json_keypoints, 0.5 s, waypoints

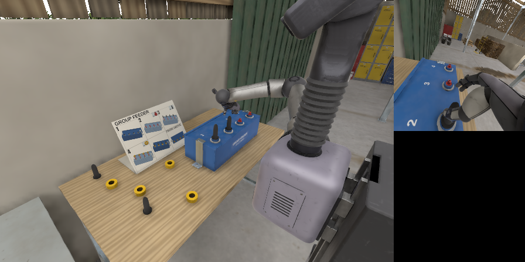R 503 -436 267, 43 -27 -86, -47 -88 5, 50, tips 12 8 104, 20 71 105, 5 70 105, -8 33 55. Base. Camera -1 413 713, 57 -65 -50, -75 -66 0
{"arm": {"points": [452.2, -402.8, 370.5, 519.8, -404.8, 265.3, 486.8, -466.6, 268.7], "thumb": [12.3, 7.8, 104.4], "index": [19.7, 70.6, 105.4], "middle": [4.9, 70.5, 104.8], "ring": [-8.3, 33.5, 55.4]}, "base": [0.0, 0.0, 0.000]}

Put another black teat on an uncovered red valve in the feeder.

{"arm": {"points": [456.0, -410.4, 370.8, 524.3, -410.6, 266.0, 492.5, -473.7, 269.2], "thumb": [12.4, 7.3, 104.4], "index": [19.7, 70.9, 105.4], "middle": [4.8, 70.7, 104.7], "ring": [-8.3, 33.4, 55.5]}, "base": [-0.1, 0.0, 0.000]}
